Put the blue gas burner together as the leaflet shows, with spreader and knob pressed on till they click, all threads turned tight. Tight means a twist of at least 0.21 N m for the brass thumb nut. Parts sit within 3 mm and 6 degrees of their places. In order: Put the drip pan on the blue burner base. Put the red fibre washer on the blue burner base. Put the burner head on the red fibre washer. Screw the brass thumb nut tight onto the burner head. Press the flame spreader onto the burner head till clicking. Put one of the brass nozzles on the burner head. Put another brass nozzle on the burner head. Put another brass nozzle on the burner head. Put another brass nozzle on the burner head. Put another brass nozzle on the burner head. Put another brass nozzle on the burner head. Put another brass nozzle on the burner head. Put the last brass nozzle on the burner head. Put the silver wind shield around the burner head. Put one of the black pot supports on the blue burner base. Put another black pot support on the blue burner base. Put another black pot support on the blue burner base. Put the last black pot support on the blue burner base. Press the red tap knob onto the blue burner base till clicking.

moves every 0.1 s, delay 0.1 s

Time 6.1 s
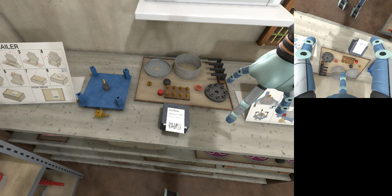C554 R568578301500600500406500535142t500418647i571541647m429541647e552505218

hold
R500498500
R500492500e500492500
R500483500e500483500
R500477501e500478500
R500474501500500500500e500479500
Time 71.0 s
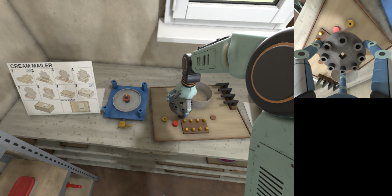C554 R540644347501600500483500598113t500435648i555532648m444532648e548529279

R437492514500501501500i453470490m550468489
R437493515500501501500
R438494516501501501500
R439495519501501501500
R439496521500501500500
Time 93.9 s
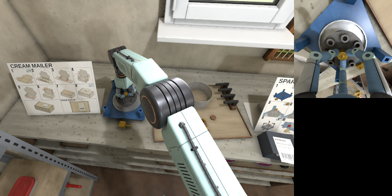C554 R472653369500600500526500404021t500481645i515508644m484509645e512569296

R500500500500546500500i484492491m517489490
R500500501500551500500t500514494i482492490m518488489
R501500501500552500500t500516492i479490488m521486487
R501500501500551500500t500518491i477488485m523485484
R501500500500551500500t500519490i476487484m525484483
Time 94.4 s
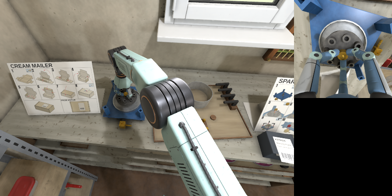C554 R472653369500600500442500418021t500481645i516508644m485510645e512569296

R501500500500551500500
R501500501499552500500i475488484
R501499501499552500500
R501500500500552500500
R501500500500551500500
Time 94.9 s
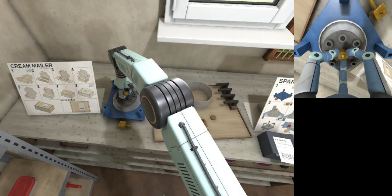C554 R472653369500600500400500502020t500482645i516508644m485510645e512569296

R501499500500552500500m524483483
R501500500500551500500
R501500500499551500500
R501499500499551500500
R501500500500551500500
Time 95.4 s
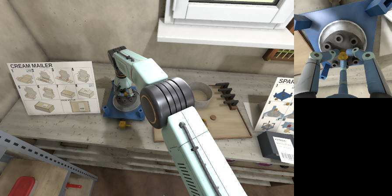C554 R471653369500600500446500584020t500482645i516508644m485510645e512569296

R502500500500551500500
R502499500500551500500i474489484m524482483
R501500500500551500500
R501500500499552500500
R501500500499552500500
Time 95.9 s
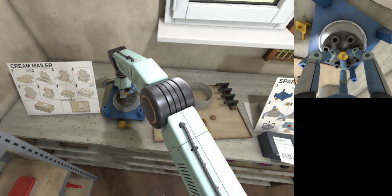C554 R472654370500600501529499596020t500481645i516508644m485510645e512569296

R501500500500551500500
R501500499500552500500
R501500499500552500500
R501500499500552500500
R501500499500552500500
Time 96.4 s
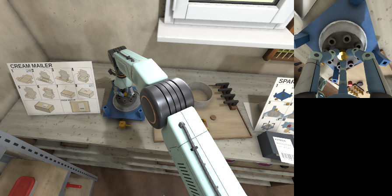C554 R472654370500600500596500529020t500481645i515508644m484509645e512569296

R501500499499551500500
R500500499499551500500
R500500500500551499500i474490484m524483482
R500500500500540499500
R500500500500520500500
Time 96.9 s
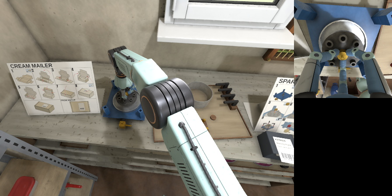C554 R472654370500600500572500431020t500481645i515509644m484509645e512570296

Rt500516493i478491487m522485485
Rt500511495i482494491m517487489
hold
R500499500t500506497i491497496m509493495
Rt500501500i500499500m501500500
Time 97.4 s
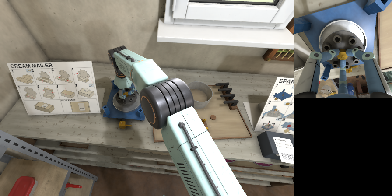C554 R472654370500600500565500424021t500481645i515509645m483509645e512570296

R500498500500496500500t500498500i502501500m499501500
R500496500500488500500t500497500i503501500m498502500
R500496500500475500500
R500498500500459500500
R500500500500450500500t500500499
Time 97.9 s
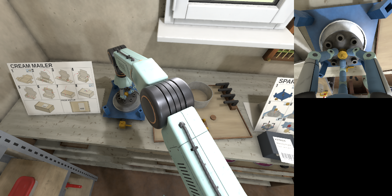C554 R472652370500600500579500439027t500477646i518510645m481510646e512569296

R500500500500447500500t500499500i502501500m498501500
R500500500500446500500t500498501i503502501m498501501
R500500500500446500500i503502501m497502501
R500500500500447500500t500498501i503502501
R500500500500445500500
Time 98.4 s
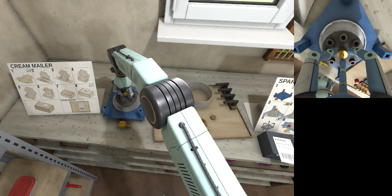C554 R472652370500600500591500542033t500475646i521512646m479512646e512569296

R500500500500446500500
R500500500500446500500i501501501
R500500500500446500500
R500500500500446500500
R500500500500446500500
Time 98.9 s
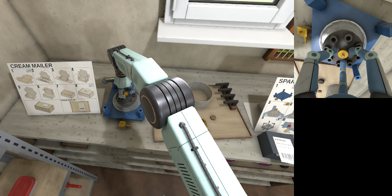C554 R472652370500600500522499598035t500475646i523513647m478513646e512569296

R500500500500446500500
R500500500500446500500
R500500500500446500500
R500500500500447500500
R500500500500447500500
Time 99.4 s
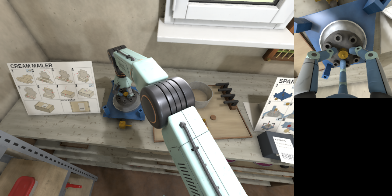C554 R472652369500600500428499569036t500475646i523513647m478513646e512568296

R500500500500446500500
R500500500500446500500
R500500500500445499500
R500500500500446499500
R500500500500447500500
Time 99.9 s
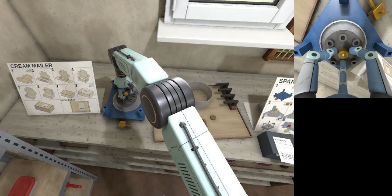C554 R472652370500600500403500474036t500475646i523513647m478513646e512569296

R500500500500446500500
R500500500500446500500
R500500500500447500500
R500500500500446500500t500502499i496498498m503498499
R500500500500446500500t500510496i487492494m512493495
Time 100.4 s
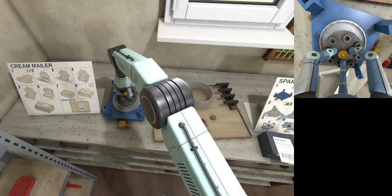C554 R472652370500600500471500404036t500475646i523513647m478513646e512569296

R500501500500459500500t500504500i496497500m504498500
R500504500500480500500m502499501
R501505500t500499501i500500501m502500500
Rt500502499i495497498m506497498
Rt500506497i492495496m509495496
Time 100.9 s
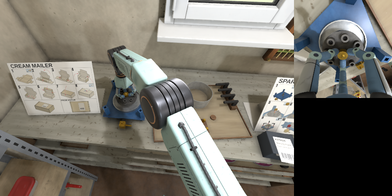C554 R472654369500600500529500404025t500479646i517510646m482510646e512570296

Rt500507498i492495497m510494496
Rt500507498i492495497
R500500500500512500500t500507498i491495496m511493495
R500500500500532500500t500508497i490494495m512493494
R500500501500546500500t500509496i489494494m513492493
R500500501500551500500t500510496i488494494m514491493
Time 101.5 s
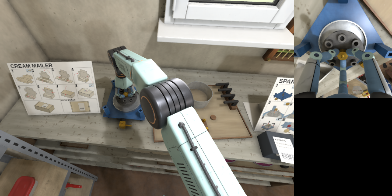C554 R472654369500600500507500400022t500480646i516509645m483510646e512570296

R500500500500551500500i486493493m514490492
R500500500500552500500t500511495i485492492m515489491
R500500501500552500500i485491491m516488490
R501500501500552500500t500512494i484491490m517488490
R501500500500552500500t500513493i482490489m518487489
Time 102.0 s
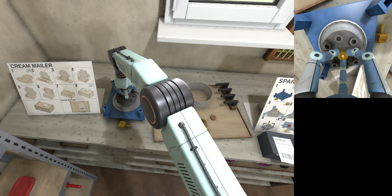C554 R471654369500600500416500446021t500481645i515509645m484510646e512570296

R501500501500552500500
R501499501500551500500t500514493i481489488m520486487
R501499500500551500500
R501500500500552500500t500516492i479488487m521485486
R501499500500551500500t500517492i478487486m522484485
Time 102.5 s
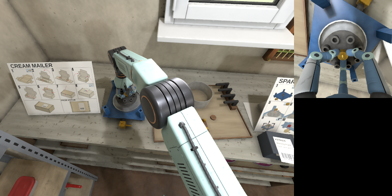C554 R472654369500600500408500540021t500481645i515509645m484510645e512569296

R501499500499551500500
R501499500499552500500t500518490i477486484m524483483
R501499500500551500500t500519490i476486483
R501500500500552500500m525483482
R501499500500552500500
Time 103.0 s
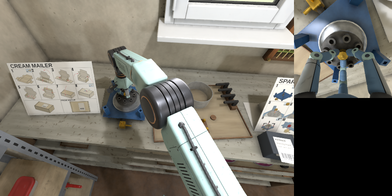C554 R471654369500600500472500596020t500481645i515509645m484510645e512569296

R501499499500551500500
R501499499500551500500
R501499499500552500500
R501499499500551500500
R500499499500551500500i475486483m523482483
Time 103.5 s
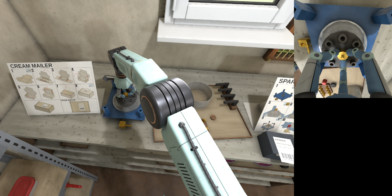C554 R472654370500600500564500577020t500481645i515509645m485510645e512569296

R500499499500552500500
R500499499500551500500
R500499500500552500500
R500499500500552500500
R500499500500552500500
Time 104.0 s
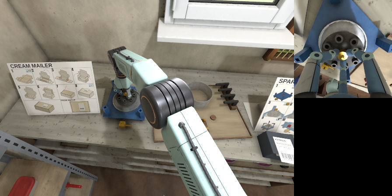C554 R472654370500600500598500480020t500481645i514509645m484509645e512570296

R500499500500551500500
R500499500500539500500
R500499500500519500500
R500499500500505500500t500518491i479487486m522484485
Rt500513493i484490490m517487489
